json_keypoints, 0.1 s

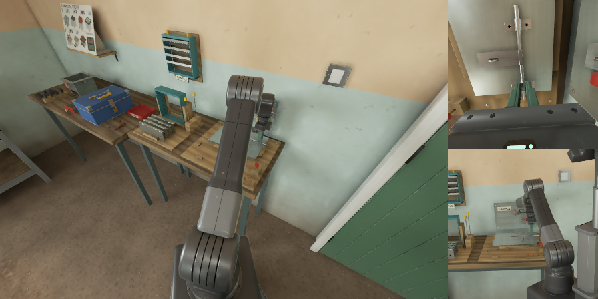R 674 -317 55, 0 0 -100, 78 -63 0, 11. Base. Camera -85 -12 698, 73 -10 -68, -13 -99 0
{"arm": {"points": [674.2, -317.1, 175.4, 662.4, -307.2, 55.4, 686.5, -326.7, 55.4]}, "base": [0.0, 0.0, 0.000]}

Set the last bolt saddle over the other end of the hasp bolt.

{"arm": {"points": [672.5, -319.2, 174.8, 664.9, -312.7, 54.8, 680.5, -325.3, 54.8]}}
